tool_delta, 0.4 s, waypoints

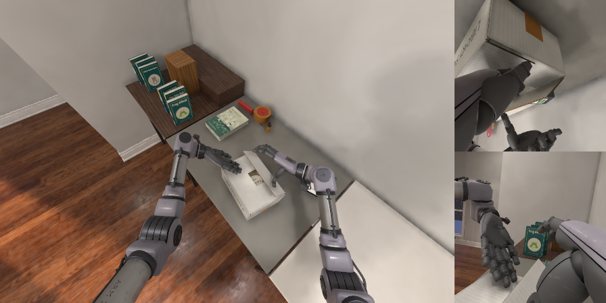R 149 645 317, -70 71 2, -47 -49 74, 96, tips 13 -38 106, 29 132 104, 5 133 105, -19 133 102, -45 125 82. L 40 614 395, 93 -27 24, -35 -87 36, 30, tips 56 -104 74, 30 -143 98, 5 -154 102, -20 -144 98, -44 -123 85. Base. Head 0 58. Camera 837, 0 85 53, 100 0 0

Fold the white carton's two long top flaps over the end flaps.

R500488528500500501500t505499499i500500500m500500500r500499500l500500500 L497504497502500501501i501495493m500500500r500500499l500500499 B500500500 E501500
